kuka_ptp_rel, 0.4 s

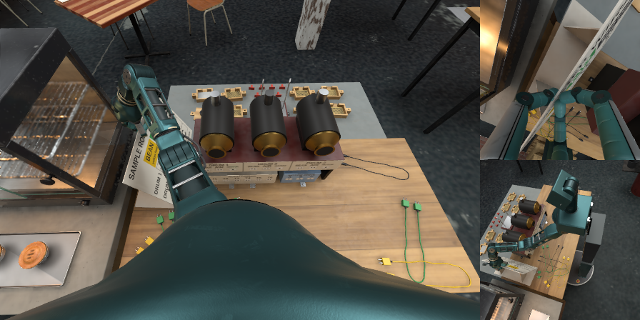R joints -27 52 61 38 -89 127, 567 329 271, -1 6 -100, -3 -100 -6, 1, tips 0 -10 152, 7 4 141, -7 4 141. Torso joints 835. Base. Head -3 60. Camera 97 -3 852, 50 -2 -87, -5 -100 0

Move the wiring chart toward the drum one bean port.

PTP_REL {A1 -5.15, A2 7.76, A3 -17.87, A4 -7.25, A5 6.94, A6 -0.86}
GRIP(0.3)
